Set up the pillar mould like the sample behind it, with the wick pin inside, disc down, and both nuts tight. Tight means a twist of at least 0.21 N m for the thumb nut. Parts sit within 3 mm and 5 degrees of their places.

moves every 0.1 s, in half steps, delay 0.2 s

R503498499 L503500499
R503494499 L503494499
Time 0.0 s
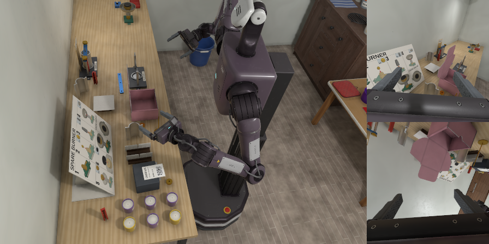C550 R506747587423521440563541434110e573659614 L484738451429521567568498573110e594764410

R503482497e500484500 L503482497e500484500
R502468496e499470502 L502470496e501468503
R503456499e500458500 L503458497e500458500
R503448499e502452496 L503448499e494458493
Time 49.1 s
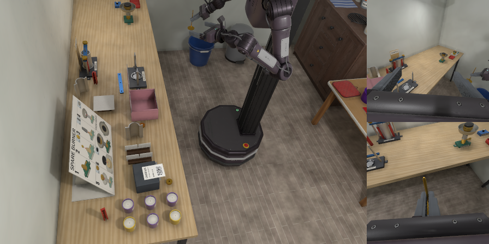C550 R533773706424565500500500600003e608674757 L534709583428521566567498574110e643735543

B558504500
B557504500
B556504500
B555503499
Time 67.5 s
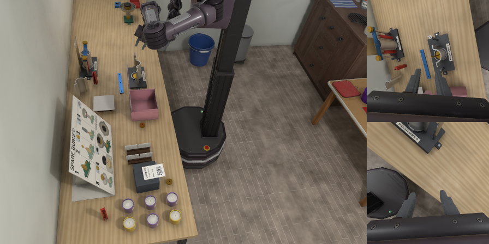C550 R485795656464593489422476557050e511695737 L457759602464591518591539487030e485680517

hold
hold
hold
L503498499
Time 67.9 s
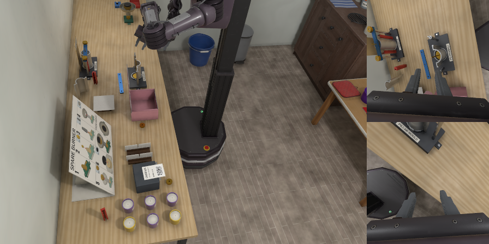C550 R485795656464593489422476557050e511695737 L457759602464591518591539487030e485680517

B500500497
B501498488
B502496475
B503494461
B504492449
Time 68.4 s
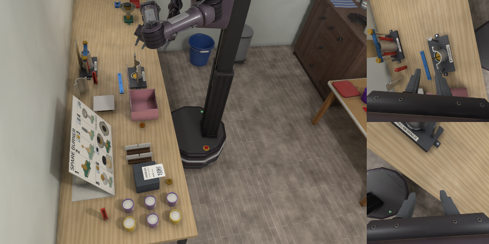C550 R486795658464593490423476559050e512695738 L456759605464591519591539485030e484680519

B504490439
B504489433
B505489429
B505489427
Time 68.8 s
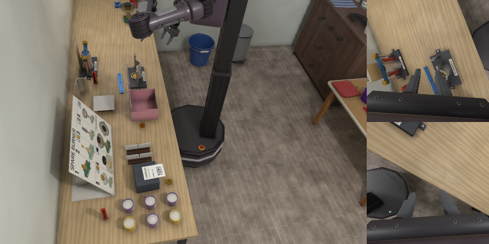C550 R490795671463593496432476569050e529695747 L454759623467591523588539473030e468680534

B505489429
B504489434
B504490441
B503492451
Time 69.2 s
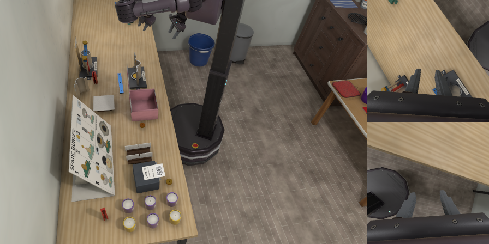C550 R503795692463593505451476584050e556695755 L456759654474592531579539452030e450680561

B503494462
B502497476
B501499490
hold
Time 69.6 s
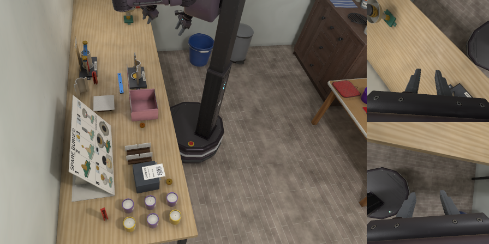C550 R513795703464593510463476590050e576695758 L461759672478592534571539441030e441680583

hold
hold
hold
hold
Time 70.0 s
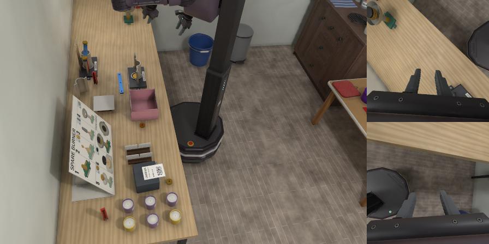C550 R513795702464593510464476590050e578695758 L461759672479591534571539441030e440680585

R501506498e498508499 L501506498e500506500
R502516496e498520499 L502516496e500518500
R502530496e498532499 L502530496e500532500
R502540496e498540499 L502540496e500540500
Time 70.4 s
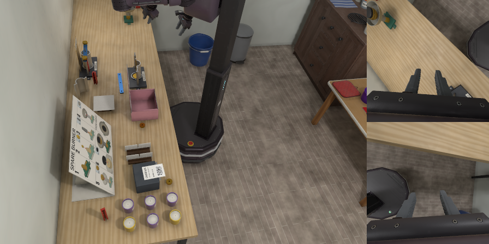C550 R513796703464593510464476590050e578695758 L461760672479592534571539441030e440681585

R501550498e494546498 L501550498e501546498
R503546499e496544498 L501546498e501544498
R503540497e498540499 L501540498e500540500
R502538496e498538499 L501536498e500538500
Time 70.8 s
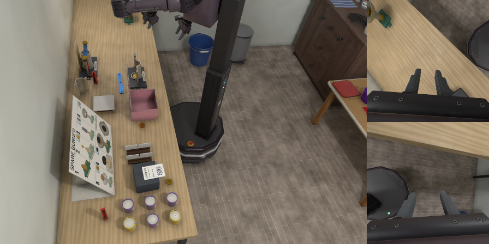C550 R513806703464593510464476590050e577704757 L461770672479592534571538441030e440689585

R502532496e500536500 L502530496e500534500
R501532498e499536502 L502532496e500536500
R503538499e497540501 L501538498e500540500
R503542499e498542499 L501542498e500542500
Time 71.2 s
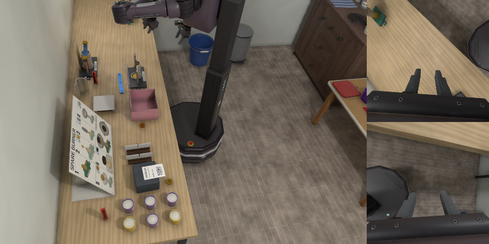C550 R513814702464593510464476590050e577712757 L461778672479591534571539441030e440698585

R501538498e500540500 L501538498e500540500
R502536496e500540500 L501536498e500538500
R503538497e500540500 L501538498e500540500
R501534498e500538500 L502534496e500538500
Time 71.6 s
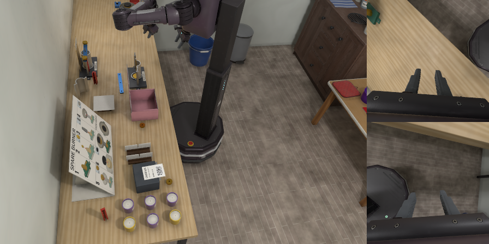C550 R513822703464593510464476590050e577721757 L461786672479592534571539441030e440707585

R501524498e503532503 L502522496e499530502
L501508498
hold
hold
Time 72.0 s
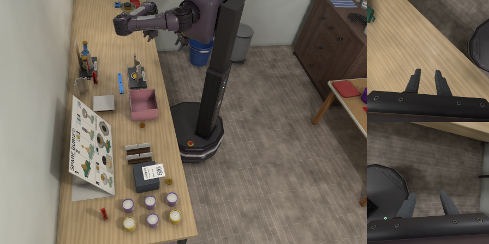C550 R513830702464593510464476590050e578729758 L461794672478592534571539441030e440715585

hold
hold
L489500485502480494500
L478498469507456488500
L466498456511438483500
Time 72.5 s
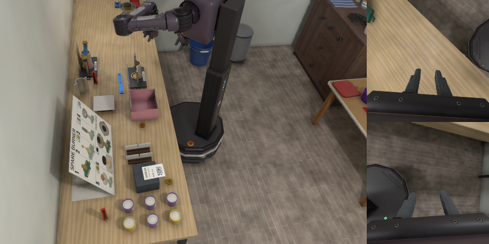C550 R513830702464593510464476590050e578729758 L461794672479591534571539441030e440715585

L458498448515426480500
L455496445516420481500
L455496445516420481500
L455496445516420481500
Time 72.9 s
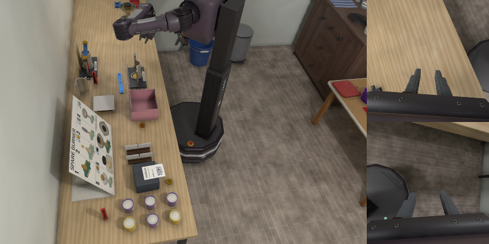C550 R513830702464593510464476590050e578730758 L454793664475592531593532480030e441716575

L457498446518418482500
L457498448519418484500
L457496446519420484500
L457496446521420485500e519488454
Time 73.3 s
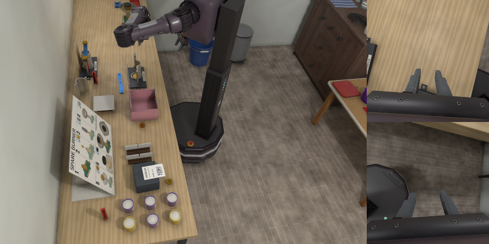C550 R513830702464593510464476590050e578730758 L445793653471592527592518535030e445717563

L457496446521420485500
L457496446521420485500
L457496448522418488500
L457498446524418488500
